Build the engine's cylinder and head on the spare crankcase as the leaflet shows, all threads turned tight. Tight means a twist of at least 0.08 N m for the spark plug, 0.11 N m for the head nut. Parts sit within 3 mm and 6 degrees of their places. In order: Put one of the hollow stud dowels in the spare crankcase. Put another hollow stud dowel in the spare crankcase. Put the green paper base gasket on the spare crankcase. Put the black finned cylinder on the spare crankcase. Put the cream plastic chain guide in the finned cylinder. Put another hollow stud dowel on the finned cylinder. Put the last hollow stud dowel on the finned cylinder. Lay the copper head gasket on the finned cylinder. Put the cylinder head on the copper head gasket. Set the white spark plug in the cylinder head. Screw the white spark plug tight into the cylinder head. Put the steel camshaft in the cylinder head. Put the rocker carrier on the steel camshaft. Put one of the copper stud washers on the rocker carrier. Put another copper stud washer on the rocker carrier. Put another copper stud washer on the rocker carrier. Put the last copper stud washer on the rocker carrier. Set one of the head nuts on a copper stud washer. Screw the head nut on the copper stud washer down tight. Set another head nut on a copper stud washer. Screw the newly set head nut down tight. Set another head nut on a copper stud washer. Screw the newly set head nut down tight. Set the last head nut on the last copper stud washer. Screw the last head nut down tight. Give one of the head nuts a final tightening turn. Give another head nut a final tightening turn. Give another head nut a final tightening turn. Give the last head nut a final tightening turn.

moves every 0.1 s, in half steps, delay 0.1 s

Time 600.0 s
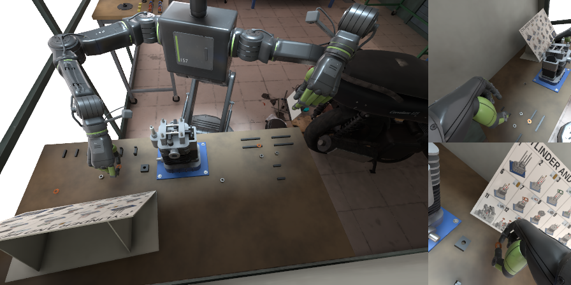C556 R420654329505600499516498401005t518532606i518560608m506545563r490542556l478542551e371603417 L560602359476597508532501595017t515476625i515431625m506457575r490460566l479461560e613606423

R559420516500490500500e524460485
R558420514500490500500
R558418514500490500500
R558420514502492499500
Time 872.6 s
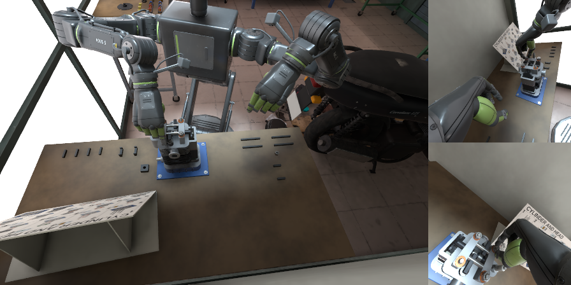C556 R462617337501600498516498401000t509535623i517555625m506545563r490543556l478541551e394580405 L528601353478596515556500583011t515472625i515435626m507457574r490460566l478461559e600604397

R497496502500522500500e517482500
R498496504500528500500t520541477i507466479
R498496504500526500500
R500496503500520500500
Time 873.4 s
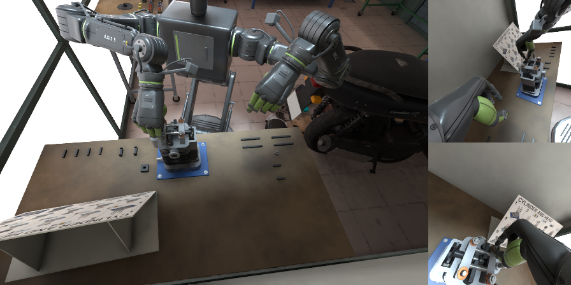C556 R462617337500600498492498400001t509534623i517555625m506545563r490543556l478541551e399576405 L528601353478596515556500583011t515472625i515435626m507457574r490460566l478461559e600604398

Rt502505499i500496499
Rt500498500i500502500
Rt500496500i499503500
Rt502493500i499507499m500500502r500499501l500499501
Rt505493500i498508499m500501504r500499502l500499504
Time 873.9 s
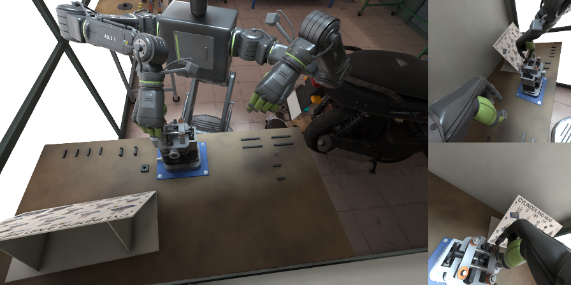C556 R462616337500600498491498400006t508531623i517559625m506545563r490543556l478541551e399576405 L528601353478596515556500583011t515472625i515435626m507457574r490460566l478461559e600604398

R498498501t505497501i498507500m500499505r500498506l500499503
Rt504500501i499503501m500498507r500499504l501499506
Rr500497504
Rt502501500m500499505r500498503l501499504
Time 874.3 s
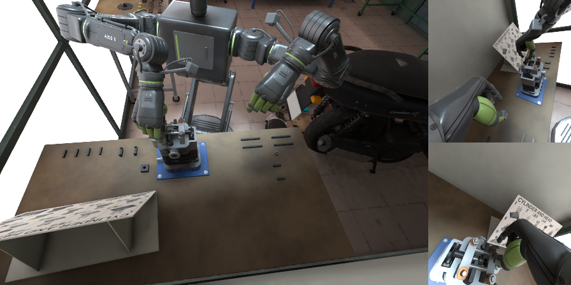C556 R462616337500600499491499400013t513527624i515566626m506544570r490541561l478540556e400575405 L528601353478596515556500583011t515472625i515435626m507457574r490460566l478461559e600604398

Rt501501500m500500502r500499503
Rm500500502
Rr500500502
Rr500501502
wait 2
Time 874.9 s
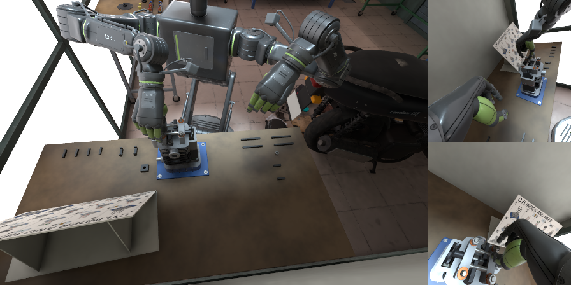C556 R462616337500600499491499400011t515528624i515566626m507543574r490540566l479539559e400576405 L528601353478596515556500583011t515472625i515435626m507457574r490460566l478461559e600604398

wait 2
R500492503
R500484503
R500470503
R498462504
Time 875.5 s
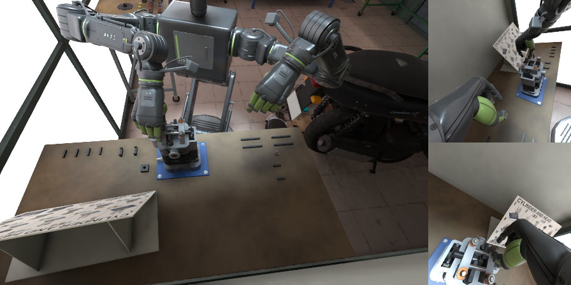C556 R462614337500600499491499400011t515528624i515566626m507543574r490540566l479539559e400575405 L528601353478596515556500583011t515472625i515435626m507457574r490460566l478461559e600604398

R498464504
R497474502
R498484501
hold
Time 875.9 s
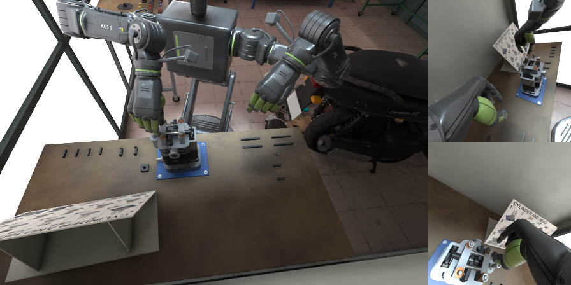C556 R462608338500600499491499400011t515528624i515566626m507543574r490540566l479539559e401573406 L528601353478596515556500583011t515472625i515435626m507457574r490460566l478461559e600604398

hold
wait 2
R481496514500500497500 L508512504499498498500t500502500i500498500
R463494528500498497500 L522530506498494497500
R441490541501494494500e432502536 L534548509497490492500
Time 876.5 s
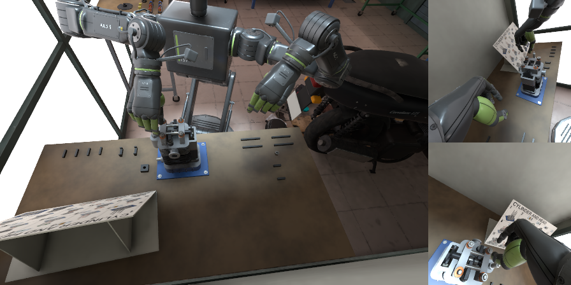C556 R461608338501600499491499400011t515528624i515566626m507543574r490540566l479539559e399573407 L529603353478597514555500583011t515472625i515435626m507457574r490460566l478461559e601604399

R424488552501492492500e414506549 L544562509496486491500
R414486559500494490500e407514559 L550570510496486491500
R411488561500494490500e409522565 L553576510496486491500
R409488563501492492500 L556578511496486491500
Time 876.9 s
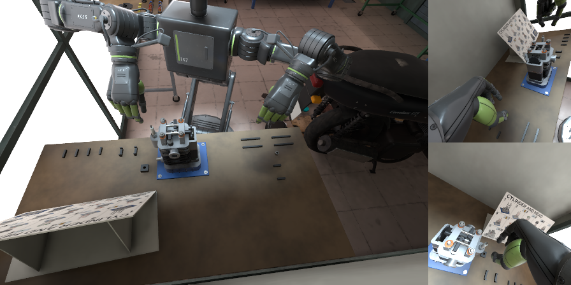C556 R447606349507600499496499400011t515528624i515566626m507543574r490540566l479539559e382574417 L538616354483598510547499588014t515474625i515433626m507457574r490460566l478461559e609607412

R410488560501490492500 L556576511496484491500
R408486561503492490500 L556578511496484491500
R411486561503492490500 L554576509496484491500
R411488561503492490500 L554578509496484488500
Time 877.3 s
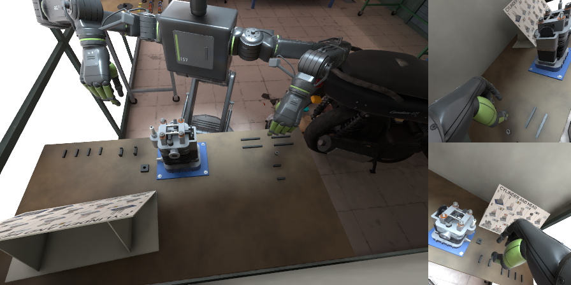C556 R428603362514599499502499400011t515528624i515566626m507543574r490540566l479539559e365581434 L551633356489599505537499593014t515474625i515433626m507457574r490460566l478461559e614605430

R411488559501492492500e455534586 L552576509496486488500e503490550
R413488557501492492500e463532585 L548576507496486491500
R422488553501492492500e472534573 L542572506496486491500
R435490543501494492500e481528559 L529564506497490492500
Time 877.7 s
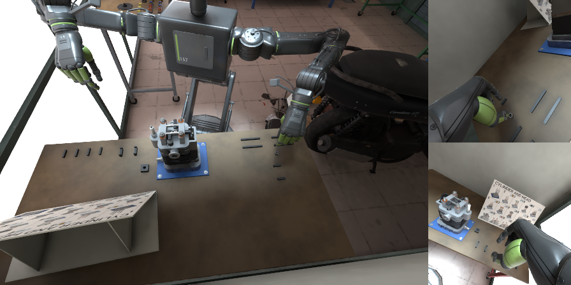C556 R409601376520598500508499400011t515528624i515566626m507543574r490540566l479539559e355589452 L562650358496600501527500596014t515474625i515433626m507457574r490460566l478461559e615602442

R448494534502496493500 L517552502498494494500
R462496523 L507538500499496498500
R475496514502498499500 L502524499500498500500
R489498506 L500510500
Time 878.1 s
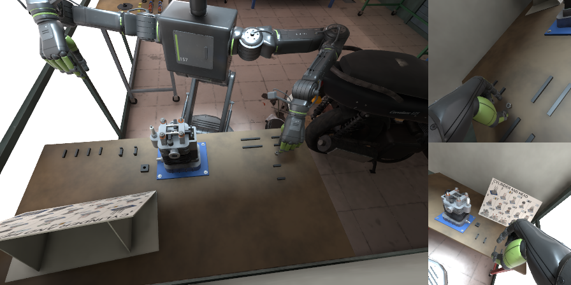C556 R398599384525597501511499401011t515528624i515566626m507543574r490540566l479539559e352594463 L567662358500600500521501598014t515474625i515433626m507457574r490460566l478461559e615601444

L500502500
R500500500 L500500500
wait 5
R500500497 L500498497
hold
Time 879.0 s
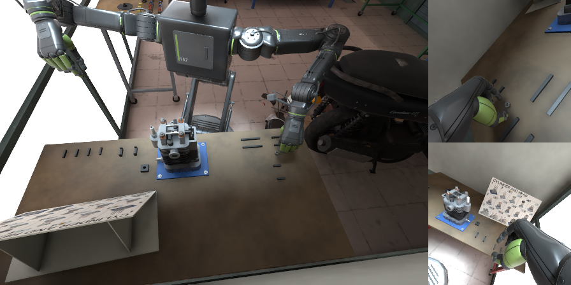C556 R397599385525597502512499401011t515528624i515566626m507543574r490540566l479539559e352595464 L567664358500600500521500598014t515474625i515433626m507457574r490460566l478461559e615601444

L500500497
hold
hold
hold
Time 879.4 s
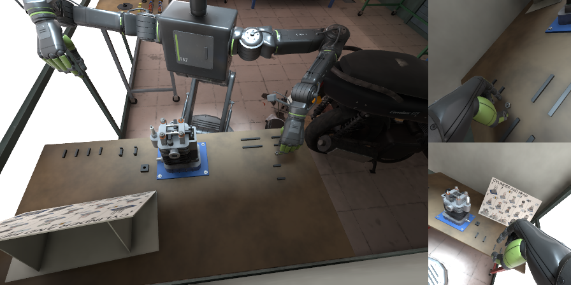C556 R397599384525597502512499401011t515528624i515566626m507543574r490540566l479539559e352595463 L567664358500600500521500598014t515474625i515433626m507457574r490460566l478461559e615601443

L497502500
L496506498502500499500
L496508498
L498508497
L498508497
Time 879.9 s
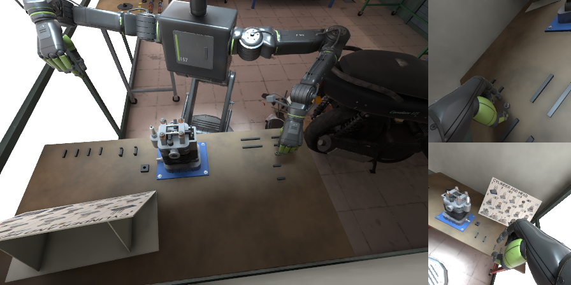C556 R397599384525597502512499401011t515528624i515566626m507543574r490540566l479539559e352595463 L567665358500600500521500598014t515474625i515433626m507457574r490460566l478461559e615602442

L498510497502500499500
L499510498
L499508498
L499508498
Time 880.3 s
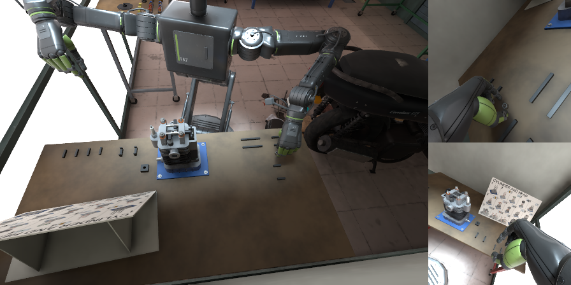C556 R397599384525597502512499401011t515528624i515566626m507543574r490540566l479539559e352595463 L566667357501600501521499598014t515474625i515433626m507457574r490460566l478461559e615602440

L498508501
L498510501
L500510500t500493500i500505500
L500508500
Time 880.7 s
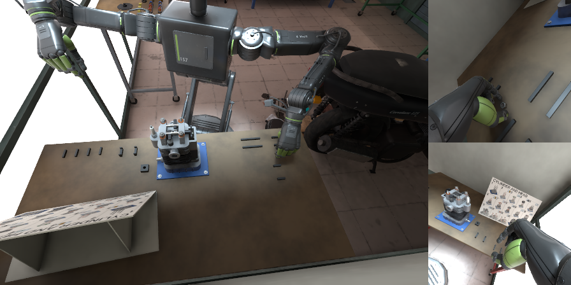C556 R397599384525597502512499401011t515528624i515566626m507543574r490540566l479539559e352595463 L566670357501600501521499598014t515474625i515433626m507457574r490460566l478461559e615602440

L500504500t500493500i501506500
L500498500t500494500i501506500
Lt500493499i501506500
Lt500497499i500503499
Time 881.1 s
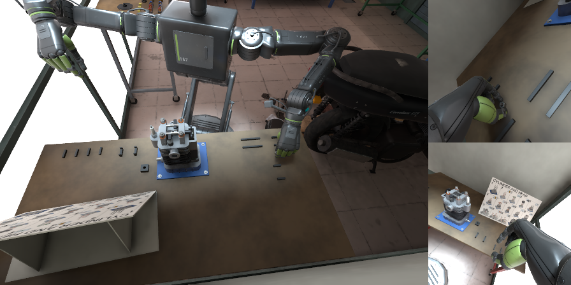C556 R397599385525597502512499401011t515528624i515566626m507543574r490540566l479539559e352595463 L566670357501600501521499598004t515467625i516439626m507457574r490460566l478461559e615602440

Lt500495498i500505498m500500499r500500499
Lm500500497r500500497l501499498
Lt501494498i501506498
Lt501493498m500500497r500500497l501500497
